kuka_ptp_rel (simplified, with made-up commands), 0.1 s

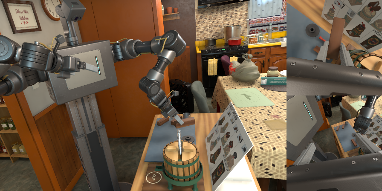R joints 84 41 -49 119 -61 46 -103, 368 -80 1398, -42 78 -46, 86 50 7, 110. L joints 98 17 -140 119 -77 -23 79, 455 340 1019, 22 49 -84, 91 -41 0, 31. Torso joints 911. Base. Camera 1137 -316 1546, -78 51 -35, 58 80 -14

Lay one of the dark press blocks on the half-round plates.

R: PTP_REL {A1 0.10, A2 -0.01, A3 0.03, A4 -0.09, A5 -0.03, A6 0.10, A7 0.03}
L: PTP_REL {A1 0.83, A2 -1.69, A3 0.95, A4 -0.55, A5 0.35, A6 -0.02, A7 -3.29}
L: GRIP(0.0)
SET_torso({t1 -0.9})
